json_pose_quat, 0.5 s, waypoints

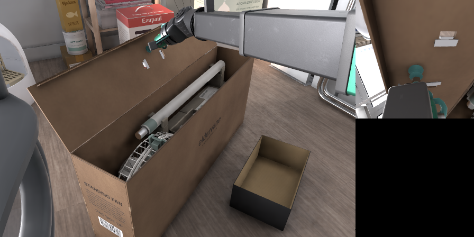R 744 711 480, 18 78 -60, 15 -62 -77, 40. Camera -74 332 839, 77 26 -59, 32 -95 0
{"arm": {"position": [0.744, 0.711, 0.480], "rotation": [0.432, -0.894, -0.026, -0.114], "gripper": 0.040}}

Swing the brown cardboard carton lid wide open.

{"arm": {"position": [0.754, 0.750, 0.447], "rotation": [0.419, -0.902, 0.085, -0.056]}}
